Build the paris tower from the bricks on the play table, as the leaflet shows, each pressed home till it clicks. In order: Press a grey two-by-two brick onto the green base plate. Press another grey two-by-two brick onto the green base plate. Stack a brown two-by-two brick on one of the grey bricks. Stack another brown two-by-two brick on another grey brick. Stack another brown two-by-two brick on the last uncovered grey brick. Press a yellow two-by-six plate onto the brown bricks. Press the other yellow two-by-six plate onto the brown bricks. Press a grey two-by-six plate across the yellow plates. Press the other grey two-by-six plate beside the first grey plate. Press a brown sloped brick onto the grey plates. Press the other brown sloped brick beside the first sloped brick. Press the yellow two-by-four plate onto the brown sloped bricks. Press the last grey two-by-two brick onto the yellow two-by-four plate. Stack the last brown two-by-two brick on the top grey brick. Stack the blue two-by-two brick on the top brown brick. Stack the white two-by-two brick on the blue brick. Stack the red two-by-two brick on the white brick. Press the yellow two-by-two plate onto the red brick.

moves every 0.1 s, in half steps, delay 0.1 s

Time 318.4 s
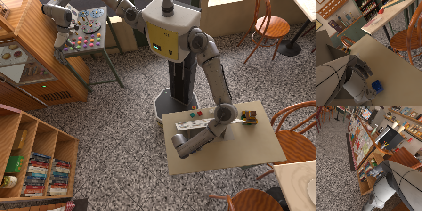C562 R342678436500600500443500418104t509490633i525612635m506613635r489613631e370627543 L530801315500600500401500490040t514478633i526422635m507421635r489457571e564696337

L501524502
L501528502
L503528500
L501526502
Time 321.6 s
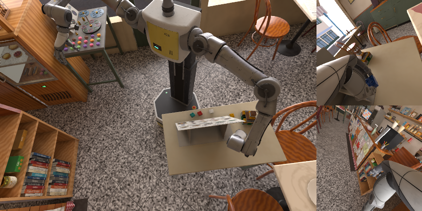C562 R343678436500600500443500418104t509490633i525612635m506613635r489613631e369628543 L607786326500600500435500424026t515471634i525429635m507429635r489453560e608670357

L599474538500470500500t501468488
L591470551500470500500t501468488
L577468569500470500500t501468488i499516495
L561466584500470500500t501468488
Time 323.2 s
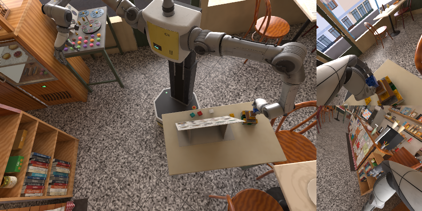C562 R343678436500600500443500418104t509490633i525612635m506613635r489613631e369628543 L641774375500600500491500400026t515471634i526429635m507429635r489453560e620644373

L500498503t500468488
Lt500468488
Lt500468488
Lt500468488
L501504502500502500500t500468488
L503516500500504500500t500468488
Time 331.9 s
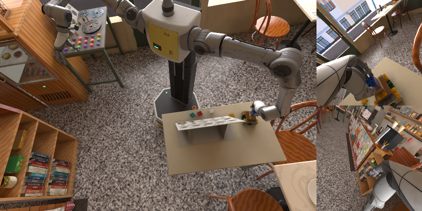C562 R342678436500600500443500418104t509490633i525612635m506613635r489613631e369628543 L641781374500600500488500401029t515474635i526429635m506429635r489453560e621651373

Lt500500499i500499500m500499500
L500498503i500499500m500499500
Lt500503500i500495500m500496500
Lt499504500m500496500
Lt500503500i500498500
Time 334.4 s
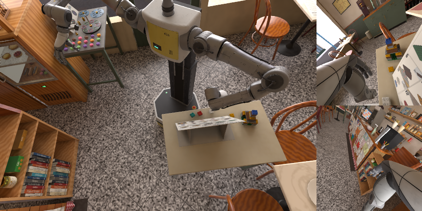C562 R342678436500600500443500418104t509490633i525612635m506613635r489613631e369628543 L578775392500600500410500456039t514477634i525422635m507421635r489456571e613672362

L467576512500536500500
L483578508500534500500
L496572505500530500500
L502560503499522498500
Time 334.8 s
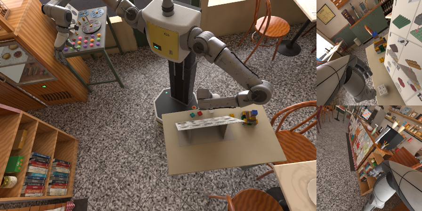C562 R342678436500600500443500418104t509490633i525612635m506613635r489613631e369627543 L573792393500600501402500481039t514477634i525422635m507421635r489456571e607692361

L502550503499514498500
L501538502
L501524502
L501512502
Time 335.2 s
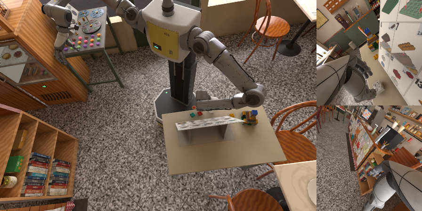C562 R342678436500600500443500418104t509490633i525612635m506613635r489613631e369628543 L573800393501600500401501487039t514477634i525422635m507421635r489456571e604699362

hold
hold
hold
L503512500500502503500
L502526499
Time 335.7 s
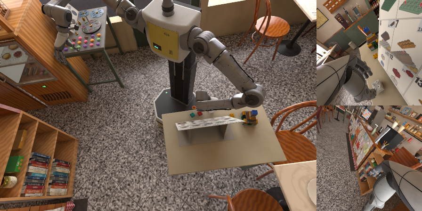C562 R342678436500600500443500418104t509490633i525612635m506613635r489613631e369628543 L573801393500600500401500487039t514477634i525422635m507421635r489456571e604700362

L501530502
L501528502
L501526502
L503522500t500499500i500501500m500502500
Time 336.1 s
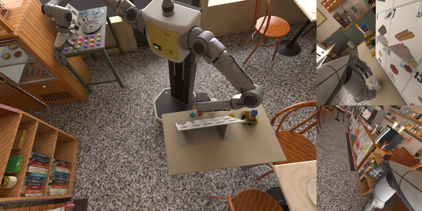C562 R342678436500600500443500418104t509490633i525612635m506613635r489613631e369628543 L573808393499600500401499488039t514477634i525422635m507421635r489456571e603704363

L501518502t501496500i500504500m500505500
L501512502
L501506502t501496500i500504500m500505500
L501502502t500497500i500504500m500505500
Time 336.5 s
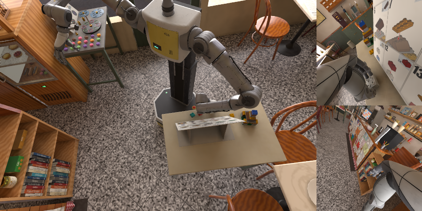C562 R342678436500600500443500418104t509490633i525612635m506613635r489613631e369628543 L573811393500600500401500488032t515474634i525425635m507426635r489456571e602706364

Lt500497500i500504500m500505500
Lt500502500i500504500m499500500
Lt500494499i500502500m499503499
Lt502480495i499507498m499509496r500500497
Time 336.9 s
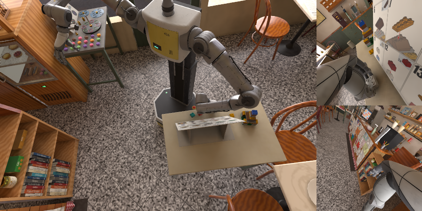C562 R342678436500600500443500418104t509490633i525612635m506613635r489613631e369628543 L573811393500600500401500488030t514474634i525429635m507428636r489456571e602706364

L500498500t503468489i498512496m500515494
L501482502t503467488i498514495m500516493r500500497
L503462500t503467488i498516495m499517493r500500497
L513446500500492500500t503468489r500500497
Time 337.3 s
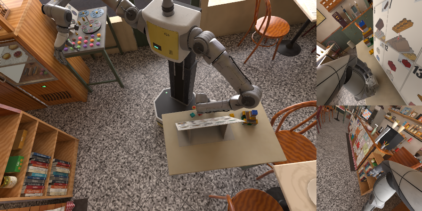C562 R342678436500600500443500418104t509490633i525612635m506613635r489613631e369628543 L573809393499600500401499488026t515471634i525429635m507429635r489456568e603703363

L524440502500482500500t503468488r500500497
L542444503500472500500t503468488r500500497
L560452503500466500500t503468488r500499497
L571460501500462500500t503468488r500499497
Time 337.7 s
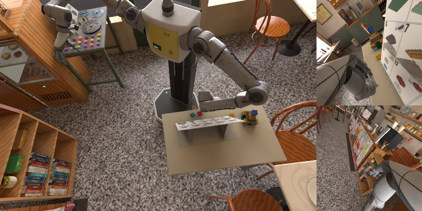C562 R342678436500600500443500418104t509490633i525612635m506613635r489613631e369627543 L580797393500600500404500472026t515471634i525429635m506429635r489456564e611688364

L577466502500462500500t503468488r500499497
L577470502501462502500t503468488r500499498
L577470502501462502500t503468488m500517493
L576468501501462502500t503468488r500498499
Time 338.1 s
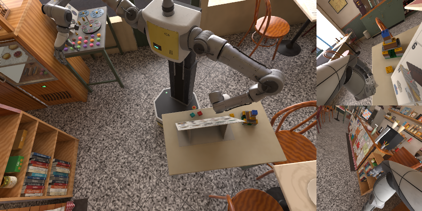C562 R342678436500600500443500418104t509490633i525612635m506613635r489613631e369628543 L596790393500600500416499446026t515471634i525429635m506429635r489455561e618669368

L577468499502462499500t502468488
L576468495502464499500t502468488
L574466492501464502500t502468488
L572462486500462503500t502468488
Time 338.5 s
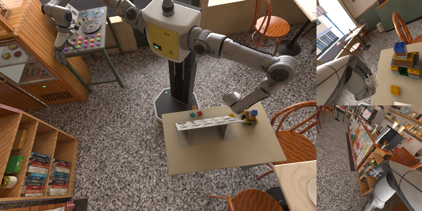C562 R342678436500600500443500418104t509490633i525612635m506613635r489613631e369628543 L612783393501600500434501425026t515471634i525429635m507429635r489453560e620652371

L569460478498462501500t502468488
L564460472500462500500t502468488
L562458466500464500500t502468488
L558456461498464501500t502468488
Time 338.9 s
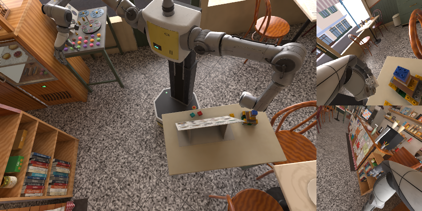C562 R342678436500600500443500418104t509490633i525612635m506613635r489613631e369628543 L626774387501600500458500409026t515471634i525429635m507429635r489453560e619640373

L554458459500464503500t502468488
L547466460500466503500t502468488
L541476464498472501500t502468488
L531496474500482500500t502468488
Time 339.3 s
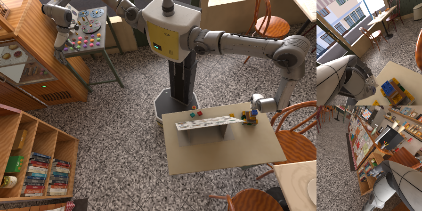C562 R342678436500600500443500418104t509490633i525612635m506613635r489613631e369628543 L637766378500600500483500401026t515471634i525429635m507429635r489453560e618635374

L522514483500490500500t502468488
L511520492t502468488
L504516499t502468488
Lt502468488
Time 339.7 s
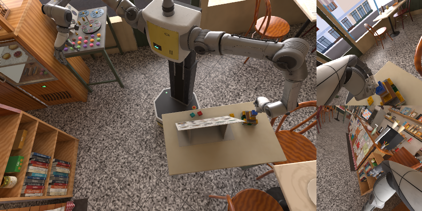C562 R343678436500600500443500418104t509490633i525612635m506613635r489613631e369628543 L641769374499600501490501401026t515471634i525429635m507429635r489453560e619640374

L500500503t502468488
Lt502468488
Lt502468488
Lt501468488
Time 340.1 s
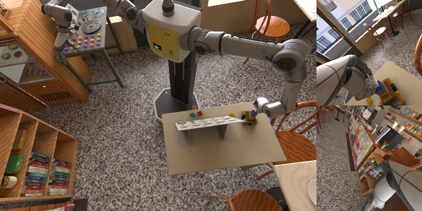C562 R342678436500600500443500418104t509490633i525612635m506613635r489613631e369628543 L641769374500600500490500401026t515471634i525429635m507429635r489453560e619640374

Lt501468488
L500504500t501468488
L500514500t501468488
L500520500t501468488
L500520500t501468488
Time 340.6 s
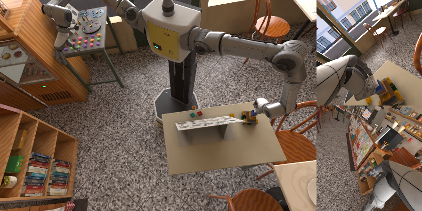C562 R342678436500600500443500418104t509490633i525612635m506613635r489613631e369628543 L641772374499600500490500401026t515471634i525429635m507429635r489453560e620643373

L500516500499502498500t501468488
L500512503t501468488
L500506503t501468488
L500502503t501468488
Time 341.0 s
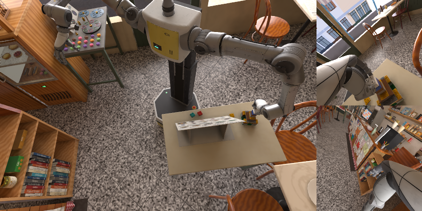C562 R343678436500600500443500418104t509490633i525612635m506613635r489613631e369628543 L641775374500600500489500401026t515471634i525429635m507429635r489453560e621646373

L500500503t501468488
L499500506t501468488
Lt501468488m499516494
L497500502t501468488
L499500498t501468488
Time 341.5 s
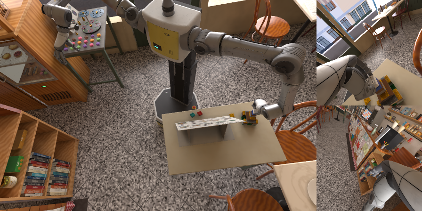C562 R342678436500600500443500418104t509490633i525612635m506613635r489613631e369628543 L641775374500600500489500401026t515471634i525429635m506429635r489453560e621646373

L502500496t501468488
Lt501468488
L505500504t501468488
Lt500468488
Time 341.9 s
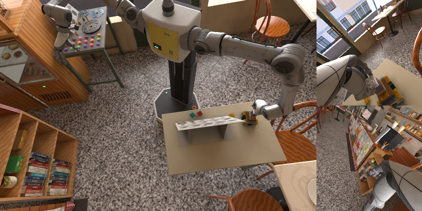C562 R342678436500600500443500418104t509490633i525612635m506613635r489613631e369628543 L641775373500600500489500401026t515471634i525429635m506429635r489453560e621646373

L501500504t500468488
L498502504t500468488
L498508501t500468488
L498512501t500468488
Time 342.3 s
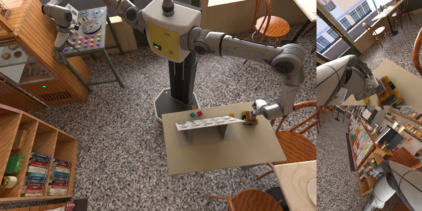C562 R342678436500600500443500418104t509490633i525612635m506613635r489613631e369628543 L641776374500600500489500401026t515471634i525429635m506429635r489453560e621646373

L500514503t500468488
L500514503t500468488
Lt500468488
Lt500468488
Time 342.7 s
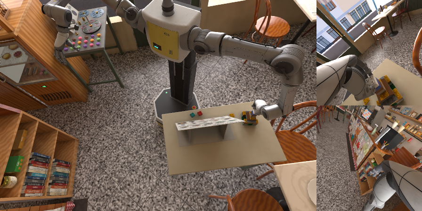C562 R342678436500600500443500418104t509490633i525612635m506613635r489613631e369628543 L641776374500600500489500401026t515471634i525429635m506429635r489453560e621647373

Lt500468488
Lt500468488
L500506503t499483495i499508498m500508497
L500500503t500499500i500501500m500501500
L498498501t500501500i500499500m500499500
hold
Lt500500499i500499500m500499500
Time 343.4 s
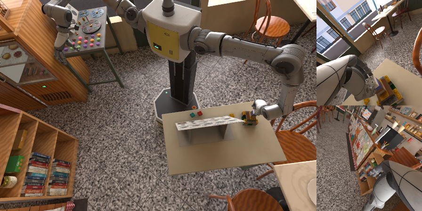C562 R343678436500600500443500418104t509490633i525612635m506613635r489613631e369628543 L641776374500600500489500401030t515473634i525427635m506427636r489453560e621647373

Li500499500m500499500
Lt499504500i500495500m500495500
Lr500502505
Li500497500
Lt500500501r500501506
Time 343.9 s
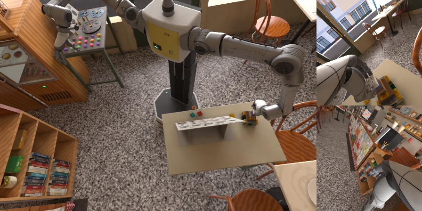C562 R342678436500600500443500418104t509490633i525612635m506613635r489613631e369628543 L641776374500600500489500401038t514477634i525422635m506423636r489455564e621647373

L501488504t500501500i501499500m501499500r500501506
L501472504r500501505
L491456504500502500500r500501504
L474446505500506500500
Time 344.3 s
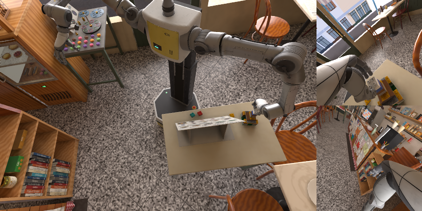C562 R343678436500600500443500418104t509490633i525612635m506613635r489613631e369628543 L640771374500600500488500401040t514477634i526422635m507422636r489456570e620641373

L447452510500514500500
L419470516500522500500
L402486519501526502500
L399494519501526502500
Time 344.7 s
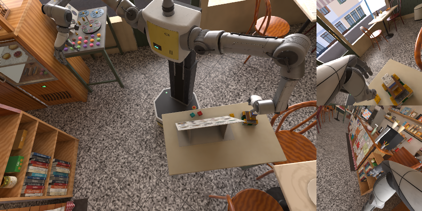C562 R342678436500600500443500418104t509490633i525612635m506613635r489613631e369628543 L624764377500600499474500404040t514478634i526421635m507422636r489456571e616632373

L399498519501526502500
L397500520501526502500
L397502520501526502500
L397500520502526499500
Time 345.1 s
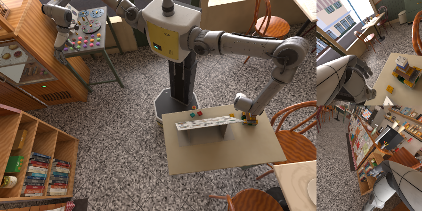C562 R342678436500600500443500418104t509490633i525612635m506613635r489613631e369628543 L602764381500600499455499411040t514478634i526421635m507422636r489456571e617636372

L397500520502526499500
L396500518500526500500
L396500518500526500500e494588465
L397500520500526500500
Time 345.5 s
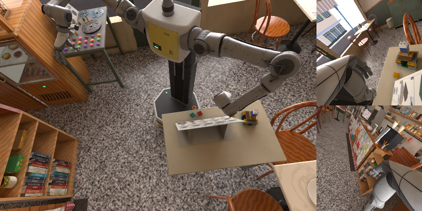C562 R342678436500600500443500418104t509490633i525612635m506613635r489613631e369627543 L579764385500600500438500422040t514478634i526421635m507422636r489456571e617652366

L399506519500526500500
L400518520501526502500
L409536519501526502500
L425560514500526500500
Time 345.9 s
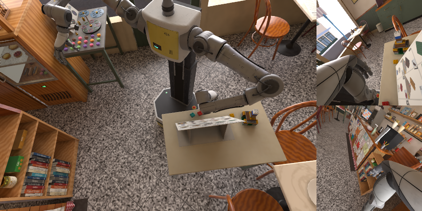C562 R342678436500600500443500418104t509490633i525612635m506613635r489613631e369627543 L558768388499600500423500436040t514478634i526421635m507422636r489456571e608680357

L447580510499526498500
L472594509500528500500
L489594506500526500500
L500584503498520501500
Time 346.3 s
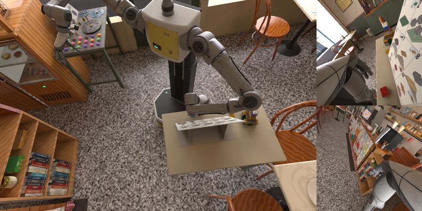C562 R342678436500600500443500418104t509490633i525612635m506613635r489613631e369627543 L550787390500600500412501452040t514478634i526421635m507422636r489456571e596702356

L501568502498514501500
L501552502498510501500
L501536502
L503522500
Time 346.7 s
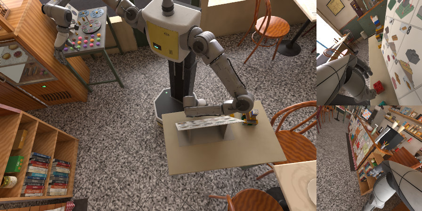C562 R342678436500600500443500418104t509490633i525612635m506613635r489613631e369627543 L550799390500600500409500459040t514478634i526421635m507422636r489456571e593709358

L501510502
L501504502
hold
hold
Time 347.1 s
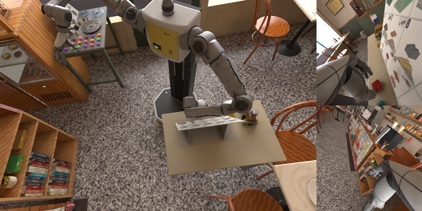C562 R342678436500600500443500418104t509490633i525612635m506613635r489613631e369627543 L550801390500600499409500459040t514478634i526421635m507422636r489456571e593710359

hold
L503510500
L503524500
L501530502502500499500
L502528503
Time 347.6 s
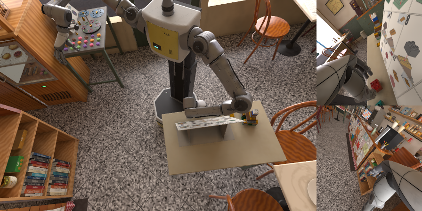C562 R342678436500600500443500418104t509490633i525612635m506613635r489613631e369627543 L550805390500600500409500459040t514478634i526421635m507422636r489456571e592712359

L502526503
L503522500t500499500i500502500m500502500
L502516499t501496501i500505500m500506500
L501512502t501496500
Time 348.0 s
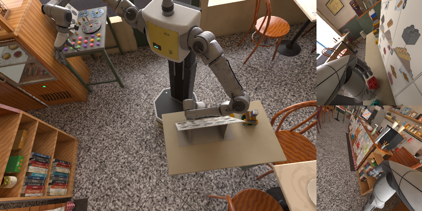C562 R342678436500600500443500418104t509490633i525612635m506613635r489613631e369627543 L550810390501600500409501459039t514477634i526422635m507423636r489456571e591714360

L501506502t501496500i500505500m500506500
L501502502t501495500i500505500m500506500
L502500499i500505500m500503500
Lt500499500i500501500
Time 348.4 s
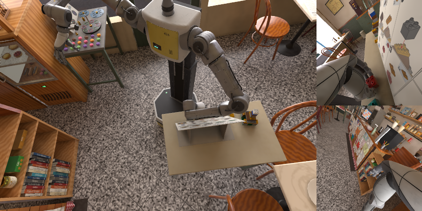C562 R342678436500600500443500418104t509490633i525612635m506613635r489613631e369627543 L550811390500600500409500459029t515474634i526428636m507429636r489456571e590715361

Lt501487497i499506498m499507497r500500499
Lt502475492i498512496m499513494r500500497
Lt504465487i497516494m499517492
L501500502t503467488r500500497
